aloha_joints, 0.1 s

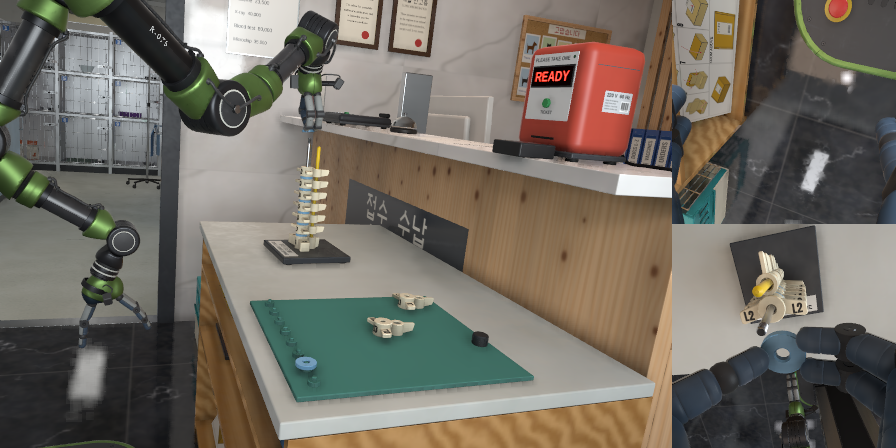R joints -34 48 80 29 -96 137, 603 190 1064, 10 2 -100, -5 -100 -3, 18, tips 0 -18 129, 12 16 131, -12 17 131. L joints 4 -33 92 0 -85 0, 165 227 548, 24 2 -97, -97 -7 -24, 126, tips 0 75 145, 12 -74 147, -12 -74 147. Torso joints 583. Base. Camera 172 -1076 1118, 38 90 -21, 93 -36 9
[0.067, -0.583, 1.609, 0.003, -1.477, 0.007, 1.00, 0.000, 0.075, 0.145, 0.012, -0.074, 0.147, -0.012, -0.074, 0.147, -0.593, 0.842, 1.394, 0.507, -1.668, 2.384, 0.14, 0.000, -0.018, 0.129, 0.012, 0.016, 0.131, -0.012, 0.017, 0.131, 0.583, 0.000, 0.000, 0.000]

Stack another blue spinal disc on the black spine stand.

[0.065, -0.583, 1.610, 0.004, -1.477, 0.008, 1.00, 0.000, 0.075, 0.145, 0.012, -0.074, 0.147, -0.012, -0.074, 0.147, -0.610, 0.871, 1.333, 0.505, -1.626, 2.364, 0.02, 0.000, -0.014, 0.127, 0.012, 0.015, 0.130, -0.012, 0.014, 0.130, 0.583, 0.000, 0.000, 0.000]
